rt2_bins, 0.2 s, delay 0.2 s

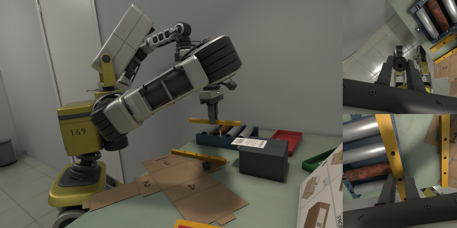R 407 -92 107, 1 0 -100, -77 -64 -1, 18. L 381 111 270, 0 0 -100, -24 -97 0, 26. Base. Camera 80 -738 301, 24 95 -21, 96 -26 -9

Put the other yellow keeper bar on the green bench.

0 121 123 99 128 128 128 228 128 128 128 128 128 128 203 128 128 128
